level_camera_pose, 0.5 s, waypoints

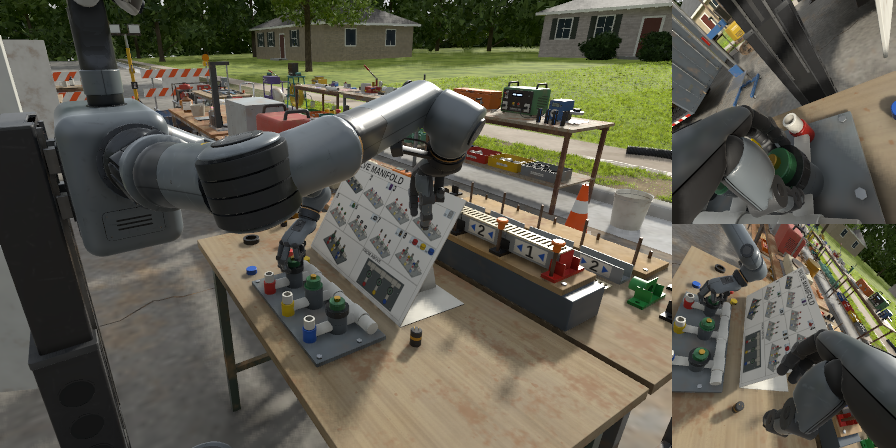R 164 296 742, -1 100 0, 1 0 100, 46, tips 17 16 124, 26 78 125, 6 78 125, -13 40 67. L -128 583 1083, 1 100 -1, 56 0 83, 51, tips 16 -15 124, 27 -82 125, 6 -83 125, -14 -42 57. Base. Camera 665, 0 39 92, 100 0 0
R541574436499600500501500600046t500500500i500500500m500500500r500500500 L468646521501600499556500583051t500500500i500500500m500500500r500500500 B500500500

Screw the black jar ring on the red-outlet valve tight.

R541574436500600500501500600046 L468645522501600499554500584060t500506500i500495500m500495500r500501500
